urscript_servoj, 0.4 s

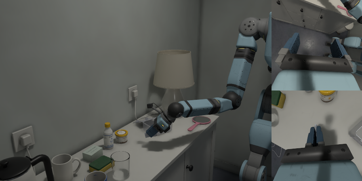R joints 23 2 23 76 -34 -60 -136, 665 -565 80, 40 -59 -70, -86 -50 -6, 5. L joints 38 8 -31 97 64 -88 145, 595 -5 323, 2 -75 -66, -100 -8 5, 94. Torso joints 433. Camera 1607 72 647, -76 -58 -29, -60 80 -3
servoj([0.3933, 0.0377, 0.4015, 1.3254, -0.5869, -1.0455, -2.3769]) # right
rq_move(242) # right
servoj([0.6596, 0.1415, -0.5441, 1.6879, 1.1224, -1.5274, 2.5323]) # left
rq_move(0) # left
set_torso([0.433])

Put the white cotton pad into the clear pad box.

servoj([0.3355, 0.0074, 0.5405, 1.5419, -0.5778, -1.3147, -2.3796]) # right
rq_move(237) # right
servoj([0.6588, 0.1414, -0.5449, 1.6874, 1.1212, -1.5264, 2.5318]) # left
